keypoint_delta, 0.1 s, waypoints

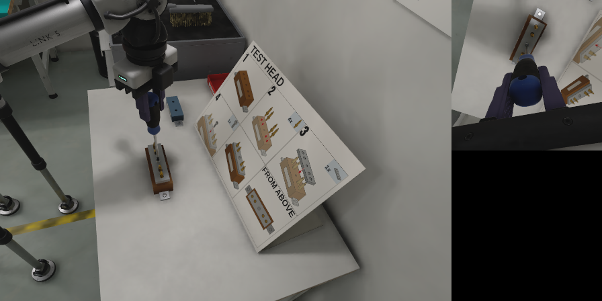R -98 393 415, 0 100 0, 53 0 85, 31. Camera 617, 10 77 63, 99 -13 0

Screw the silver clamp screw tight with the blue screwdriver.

R500500499526500502474500499
